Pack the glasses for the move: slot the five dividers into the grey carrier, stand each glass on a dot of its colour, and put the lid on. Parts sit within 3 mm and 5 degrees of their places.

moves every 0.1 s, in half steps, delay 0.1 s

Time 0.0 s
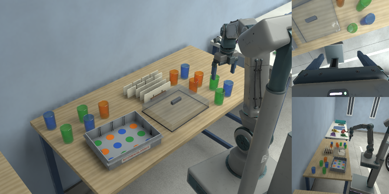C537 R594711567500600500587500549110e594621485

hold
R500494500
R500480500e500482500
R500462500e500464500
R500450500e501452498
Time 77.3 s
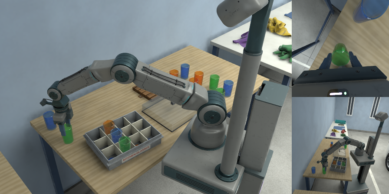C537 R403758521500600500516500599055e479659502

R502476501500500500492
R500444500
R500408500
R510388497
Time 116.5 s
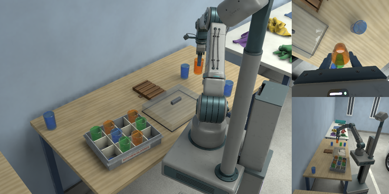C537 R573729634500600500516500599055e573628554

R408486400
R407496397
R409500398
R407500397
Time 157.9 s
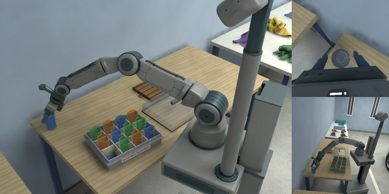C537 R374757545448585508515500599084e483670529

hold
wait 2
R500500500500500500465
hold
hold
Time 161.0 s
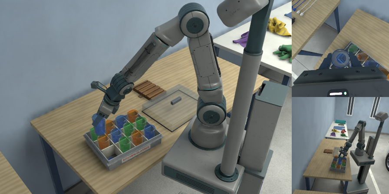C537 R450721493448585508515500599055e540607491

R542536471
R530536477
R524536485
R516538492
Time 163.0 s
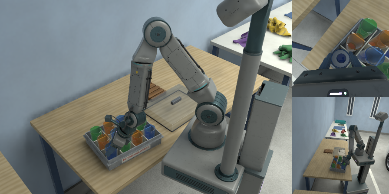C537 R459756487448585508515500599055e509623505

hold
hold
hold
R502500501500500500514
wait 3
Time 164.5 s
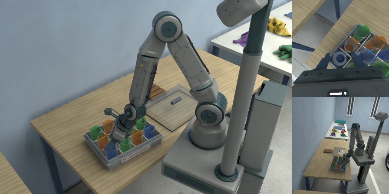C537 R459744490449586507514500599069e522614502

R512488610503486490500
R513500628504480485500e536500572
R516502635505476484500e531504569
R516502638506472482500e515506544
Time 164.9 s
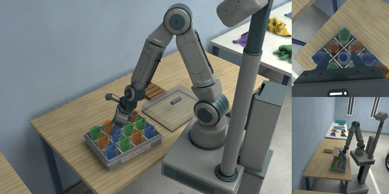C537 R462743514456590503501497600069e530613514

R517502636506470482476e497506518
R519502634507468480500e480510507
R526500635506470482500e473514509
R540502633507470480500e470516513
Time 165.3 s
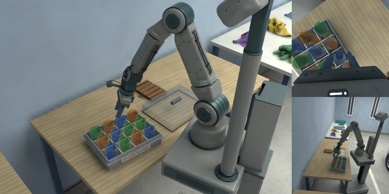C537 R466743542468595498478495598045e528615518

R556502625506474482500e475516516
R574502614505478486500e493514525
R594500598504480488500e508506526
R613500583505478486500e514502521
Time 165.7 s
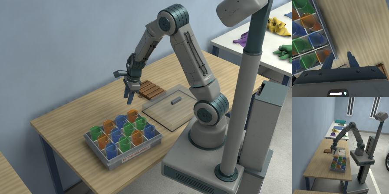C537 R481743565478597496462495592045e526618522

R626500563506476485500e513496510
R635502544506474482500e507494498
R640500531506474482500e502494491
R640500523506474482500e500496490
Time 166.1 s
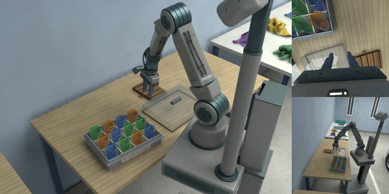C537 R508743575490599496445497584045e528617523

R638500519505476484500e499500494
R632502517504478485500e500502503
R609508515504484488500e500504513
R577516511503492492500e501508521
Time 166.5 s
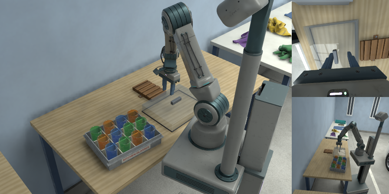C537 R534744579499600498433500574045e529617524

R545528507501496496500
R522534504
R509530502
hold
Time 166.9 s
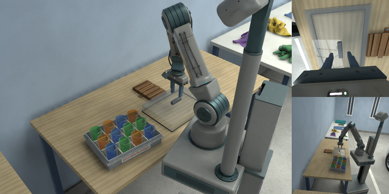C537 R540750580501600499432501573045e528620530

hold
R498500499
hold
hold
hold
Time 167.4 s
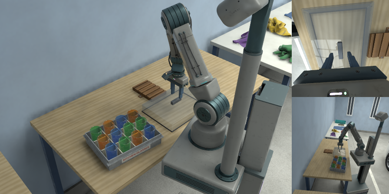C537 R540750580501600499432501573045e528620530

R500510500
R498522499499502502500
R497534500
R499540502
R500538500
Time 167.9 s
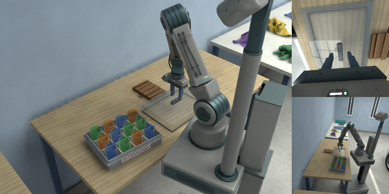C537 R539755580500600498432501574045e527624535

R501528498
R498514499
R500506500
hold
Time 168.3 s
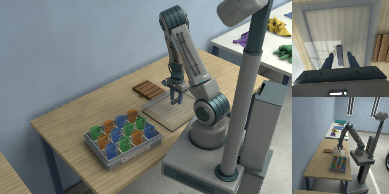C537 R539760580500600498433501574045e527626538

hold
hold
R500498500500500500460
R500498500500500500460
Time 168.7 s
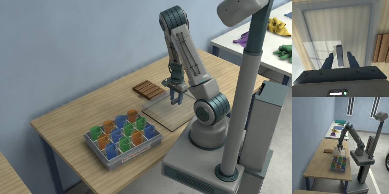C537 R539760580500600498433501574031e527626538

R500500500500500500469
hold
R500490500
R500474500
R500446500
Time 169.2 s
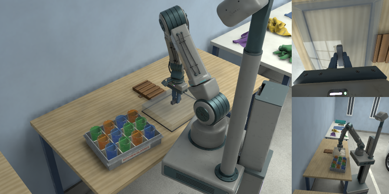C537 R539759580500600498433501574018e527625536

R500416500
R500394500
R500388500e522456419
R488402493e506468419
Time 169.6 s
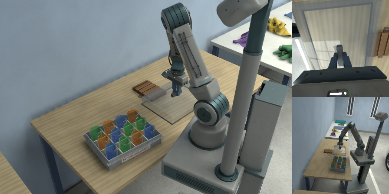C537 R539742580500600498433501574018e530616522

R467426480e487482425
R437454464501502498500e464494425
R410478450e457502427
R394494437500504500500e465504431
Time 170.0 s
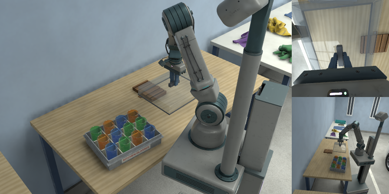C537 R531729575501600499434501575018e524614506

R392500431499504502500e477504435
R397498427499504502500e486502436
R401498422e491502436
R405498413500502500500e497502435
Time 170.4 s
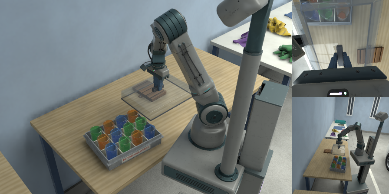C537 R510729561501600499436502577018e520615493

R412498408500504500500e501502433
R418498403500504500500e505502434
R423498399499504502500
R426498396499504502500
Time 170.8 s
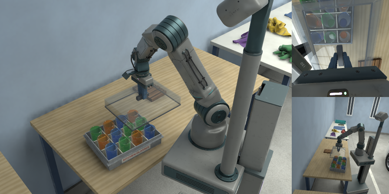C537 R492729542502600499438502579018e520615479

R426498396499504502500
R432502404500504500500
R442510418
R457524440
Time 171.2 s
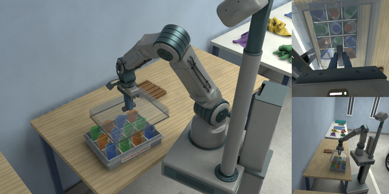C537 R477729522501600499441501581018e520619466

R475544466
R490554487
R498552499
R502534501500502500500
